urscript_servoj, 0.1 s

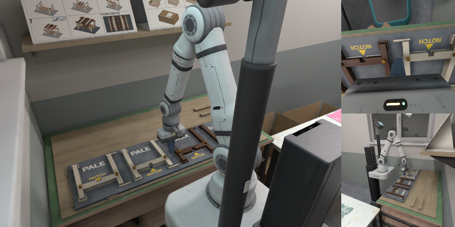R joints -6 21 140 0 19 9, 393 35 70, 0 0 -100, 6 100 0, 0. Torso joints 498. Base. Camera -311 446 751, 74 -43 -51, -51 -86 -1
servoj([-0.1028, 0.3598, 2.4421, 0.0019, 0.3400, 0.1645])
rq_move(255)
set_torso([0.498])
set_base([0.000, 0.000, 0.0000])

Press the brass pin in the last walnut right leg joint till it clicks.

servoj([-0.1013, 0.3647, 2.4412, 0.0098, 0.3361, 0.1553])
set_base([0.000, 0.000, 0.0002])
